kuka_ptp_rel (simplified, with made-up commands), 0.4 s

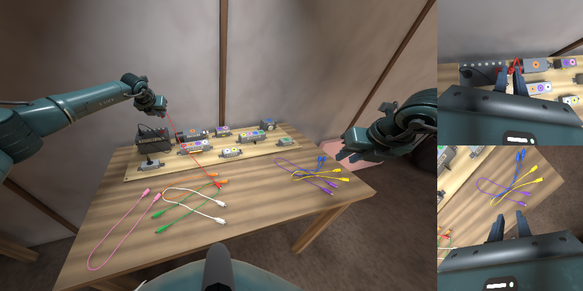R joints 83 82 -71 121 -105 86 -126, 436 -384 214, 41 -11 -91, -26 -97 0, 26. L joints 95 33 -94 59 -104 56 -150, 731 263 215, 63 -1 -77, -3 -100 0, 13. Torso joints 392. Base. Head 0 38. Camera 116 0 512, 79 0 -62, 0 -100 0

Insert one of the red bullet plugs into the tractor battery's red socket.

R: PTP_REL {A1 -0.04, A2 0.03, A3 -0.02, A4 -0.06, A5 0.00, A6 -0.08, A7 -0.06}
L: PTP_REL {A1 -5.16, A2 -0.41, A3 -0.38, A4 -4.89, A5 -0.28, A6 -5.74, A7 -2.48}
L: GRIP(0.5)
